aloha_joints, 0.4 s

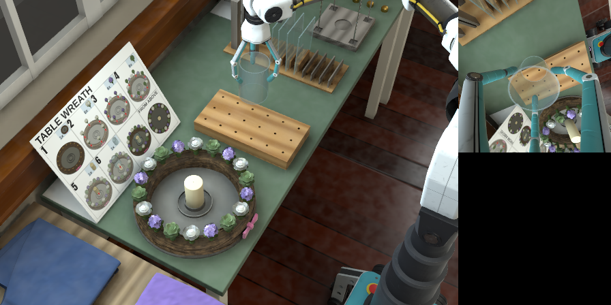R joints 92 40 -94 94 90 -87 -72, 638 -201 951, 0 0 -100, -58 81 0, 83, tips 0 -49 199, 41 24 199, -40 25 199. Torso joints 375. Base. Camera -1 936 2229, 33 -52 -78, -85 -53 -1
[1.607, 0.695, -1.634, 1.636, 1.566, -1.513, -1.252, 0.47, 0.000, -0.049, 0.199, 0.041, 0.024, 0.199, -0.040, 0.025, 0.199, 0.375, 0.000, 0.000, 0.000]

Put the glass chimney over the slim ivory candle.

[1.647, 0.502, -1.610, 1.628, 1.614, -1.551, -0.929, 0.39, 0.000, -0.029, 0.197, 0.013, 0.008, 0.193, -0.014, 0.008, 0.194, 0.375, 0.000, 0.000, 0.000]
